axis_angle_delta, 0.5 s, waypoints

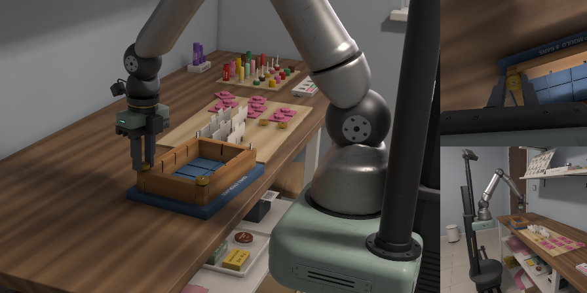R 482 -6 81, 0 0 -100, -31 -95 0, 24. Base. Camera -169 1185 639, 35 -87 -36, -92 -38 4

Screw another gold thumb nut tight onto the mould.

rotation: 0.00 0.00 -1.00 67.1; gripper: 1.8
base: 0.0 0.0 0.0
